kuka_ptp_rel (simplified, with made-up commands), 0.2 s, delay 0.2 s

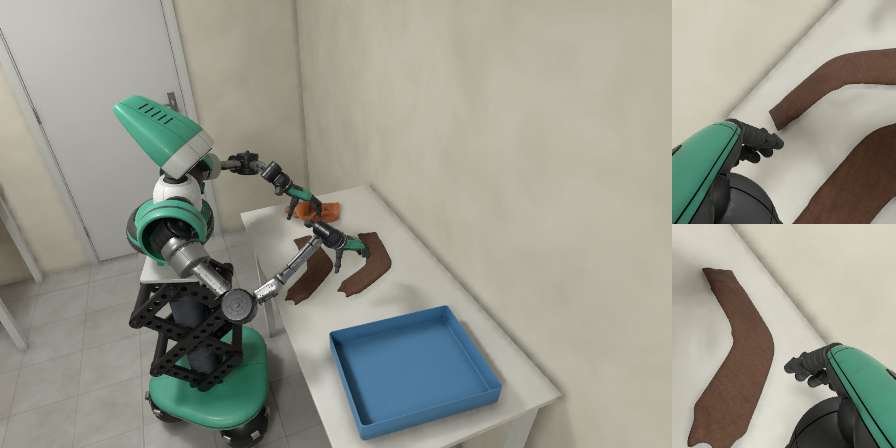R joints 53 43 -32 97 61 -75 -3, 584 -193 151, 4 2 -100, 82 57 5, 96, tips 15 -12 123, 21 106 124, 4 106 125, -13 107 122, -28 104 102. L joints 70 43 -60 127 43 -98 68, 461 92 169, 0 0 -100, -100 0 0, 96, tips 15 12 123, 21 -106 124, 4 -106 125, -13 -107 122, -28 -104 102. Torso joints 238. Base. Camera 375 -1350 1123, 12 81 -57, 99 -16 -3

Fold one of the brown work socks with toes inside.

R: PTP_REL {A1 -0.02, A2 -0.16, A3 0.03, A4 -0.11, A5 0.13, A6 0.03, A7 -0.40}
L: PTP_REL {A1 0.01, A2 -0.02, A3 0.00, A4 -0.11, A5 0.02, A6 0.06, A7 -0.06}
